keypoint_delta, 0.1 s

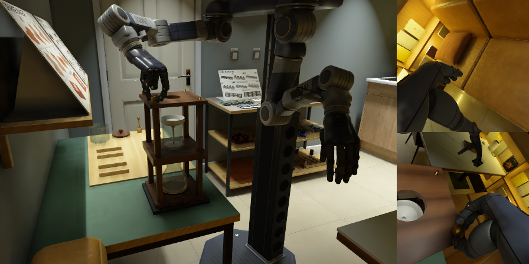R -127 161 813, 0 100 1, 92 0 -40, 18, tips 15 28 124, 24 62 125, 7 61 125, -10 43 56, -22 42 51. L 333 310 653, 0 100 0, 21 0 98, 96, tips 15 12 123, 21 -106 124, 4 -106 125, -13 -107 122, -28 -104 102. Base. Camera 547, 0 32 95, 100 0 0

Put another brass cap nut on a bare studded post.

R500500502518500498483499498t501513496i498495498m499492496r500500500l500500500 L499500500 B500500500
